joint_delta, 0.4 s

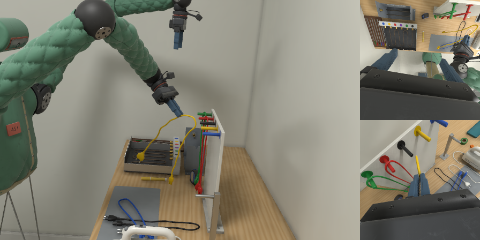R joints 132 -3 -114 100 -93 82 -60, 715 219 393, 67 -28 -69, -39 -92 -1, 5. L joints -12 131 30 93 131 -99 22, 654 489 641, 0 0 -100, 0 -100 0, 110. Torso joints 648. Camera 895 -1323 760, -11 96 -25, 99 13 8

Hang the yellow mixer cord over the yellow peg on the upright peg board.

R500495469452570578569496 L501500500500500499500500
